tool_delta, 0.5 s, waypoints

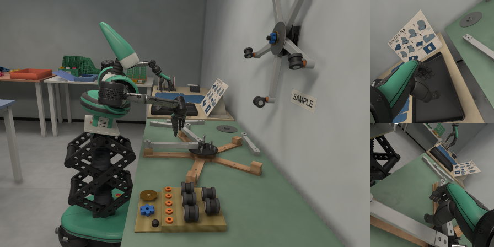R -27 468 1290, 1 99 14, -10 -14 98, 44, tips 15 17 124, 21 76 125, 4 76 126, -13 76 122, -27 79 109. L -134 382 1996, 0 100 0, -97 0 -25, 44, tips 15 -17 125, 21 -77 126, 4 -76 125, -13 -77 122, -28 -79 109. Base. Camera 590, 2 31 95, 100 -6 0

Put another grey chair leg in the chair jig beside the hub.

R412688524498499509499t500500500i500500500m500500500r500500500l500500500 L500499500500500500501t500500500m500500500r500500500l500500500 B500500500
